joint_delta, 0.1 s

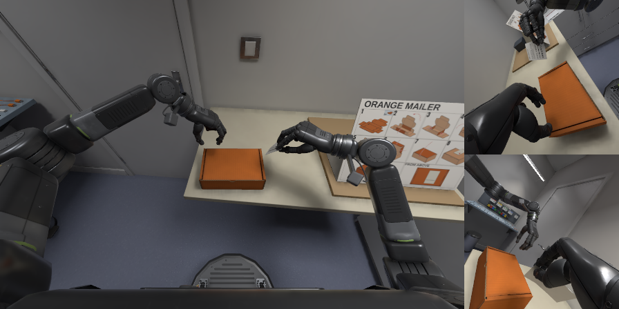R joints 12 35 1 119 93 -61 -38, 418 -150 1074, 31 61 -73, 36 63 68, 0, tips 17 37 124, 23 48 125, 5 48 125, -10 43 56, -22 42 51. L joints 78 37 -73 92 97 -68 -29, 480 79 1033, -1 2 -100, -17 98 3, 42, tips 15 -19 124, 23 -76 125, 6 -76 125, -10 -40 65, -21 -39 59. Torso joints 359. Base. Camera 72 -1 1447, 64 0 -77, 0 -100 0

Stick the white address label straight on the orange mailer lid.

R525460459438570462400500t502512496i498493497m500496498r500500499l501499501 L499500500500500500499496t500495500i500503500m500503500r501500500l500499500 B500500500
